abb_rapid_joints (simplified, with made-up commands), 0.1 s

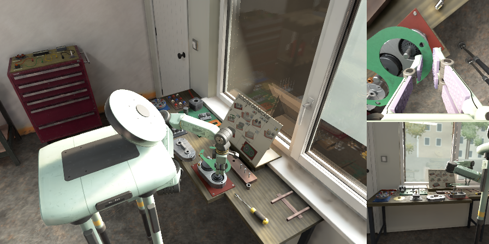R joints -74 106 68 134 65 96 -27, 538 23 166, 1 4 -100, -60 -80 -3, 16. Torso joints 591. Base. Camera -6 -764 1209, 32 73 -60, 90 -43 -4
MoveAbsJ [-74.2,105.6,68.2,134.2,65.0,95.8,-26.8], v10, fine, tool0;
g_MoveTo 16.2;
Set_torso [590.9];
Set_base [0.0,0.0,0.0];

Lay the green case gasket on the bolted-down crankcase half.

MoveAbsJ [-77.0,103.7,70.4,137.1,67.7,95.1,-26.0], v200, fine, tool0;
g_MoveTo 0.4;
Set_base [0.0,0.1,0.0];
